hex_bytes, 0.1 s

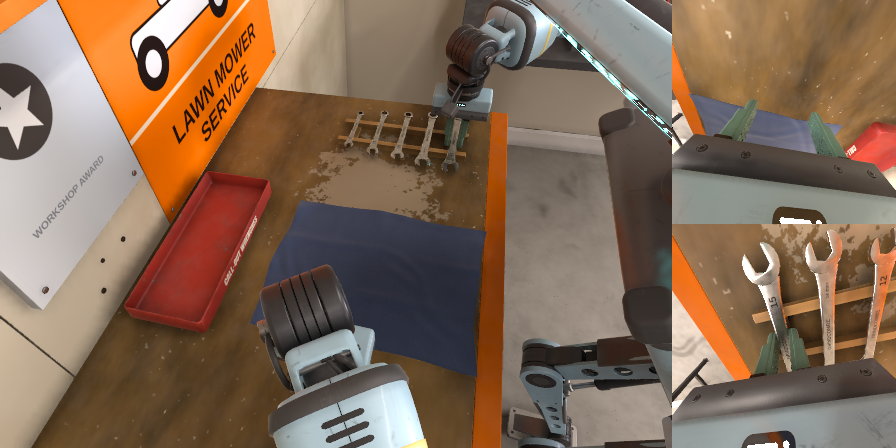R 223 650 779, -1 100 0, -96 -1 27, 15. L -35 573 245, 5 98 17, -97 0 26, 72. Base. Camera 1518, -4 76 65, 100 5 0

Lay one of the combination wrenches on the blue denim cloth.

86081F78F800800800FF0800800800800800800587800800800
